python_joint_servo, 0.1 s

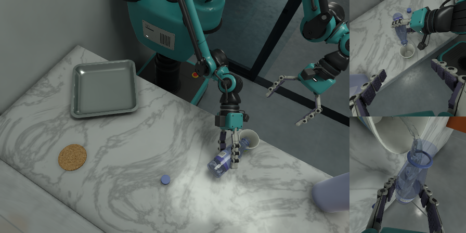R joints -64 70 135 -44 44 124, 513 535 87, 74 44 -50, 24 53 81, 54. L joints 72 28 134 32 93 85, 308 608 192, 48 -21 -85, -41 -91 0, 116. Torso joints 101. Camera 810 459 821, -42 -19 -89, -50 86 5
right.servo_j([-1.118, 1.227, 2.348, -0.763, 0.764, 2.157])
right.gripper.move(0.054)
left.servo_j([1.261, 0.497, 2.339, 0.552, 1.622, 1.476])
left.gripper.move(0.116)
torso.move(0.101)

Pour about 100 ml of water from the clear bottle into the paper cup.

right.servo_j([-1.122, 1.229, 2.351, -0.796, 0.764, 2.167])
right.gripper.move(0.052)
